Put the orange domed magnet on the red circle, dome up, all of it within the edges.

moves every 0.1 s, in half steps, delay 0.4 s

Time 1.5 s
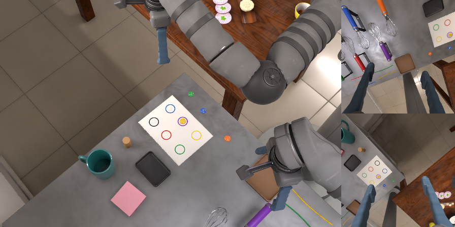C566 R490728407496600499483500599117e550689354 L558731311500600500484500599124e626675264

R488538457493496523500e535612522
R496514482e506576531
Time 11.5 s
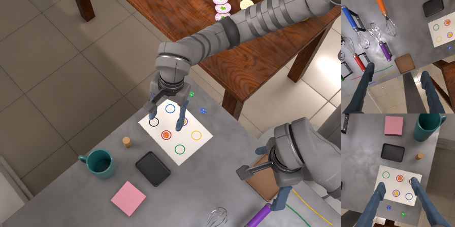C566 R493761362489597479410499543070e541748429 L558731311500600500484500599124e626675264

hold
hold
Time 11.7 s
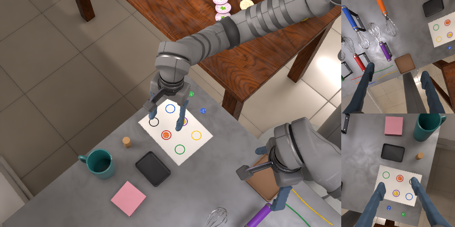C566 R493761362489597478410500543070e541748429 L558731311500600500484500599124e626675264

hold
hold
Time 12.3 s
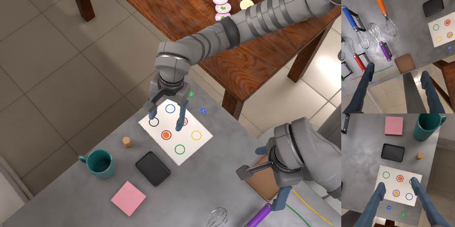C566 R493761362489597478410500543070e541748429 L558731311500600500484500599124e626675264

done
